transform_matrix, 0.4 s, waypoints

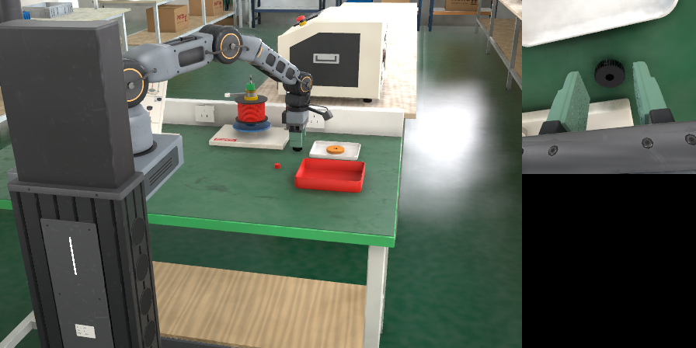R 569 -340 35, 0 0 -100, -100 4 0, 46. Base. Camera -1170 -646 651, 90 22 -38, 23 -97 -2
matrix: -0.036 -0.999 0.004 0.569 -0.999 0.036 -0.002 -0.340 0.002 -0.005 -1.000 0.035; gripper: 0.046
base: 0.000 0.000 0.000

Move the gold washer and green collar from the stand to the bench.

matrix: 0.041 -0.999 0.002 0.606 -0.999 -0.041 0.000 -0.296 0.001 -0.002 -1.000 0.176; gripper: 0.054
